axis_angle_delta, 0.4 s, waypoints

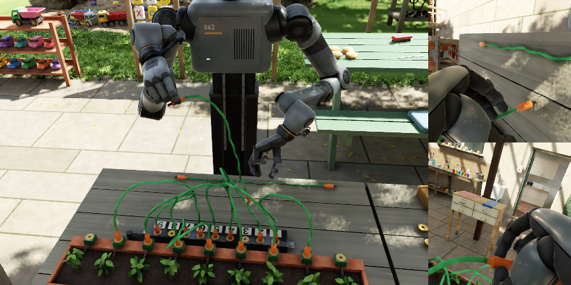R 562 -101 458, 29 44 -85, 94 4 34, 0, tips 16 34 107, 25 56 108, 6 45 64, -14 43 56. L 397 129 121, 61 -10 -79, 39 90 19, 30, tips 17 -23 124, 26 -70 125, 6 -70 124, -13 -40 67. Base. Camera 1343 85 879, -82 -10 -56, -10 99 -4

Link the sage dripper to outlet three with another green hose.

right position: 0.0 -0.1 0.0; rotation: 0.88 0.47 -0.06 0.1; gripper: 0.0; thumb: 0.5 1.4 -0.7; index: -0.1 -1.3 -0.8; middle: 0.0 0.0 0.0; ring: 0.0 0.0 0.0
left position: -0.6 -4.2 -4.2; rotation: -0.30 0.94 0.16 6.4; gripper: 3.0; thumb: 0.0 0.0 0.0; index: 0.0 0.0 0.0; middle: 0.0 0.0 0.0; ring: 0.0 0.0 -0.1
base: 0.0 0.0 0.0
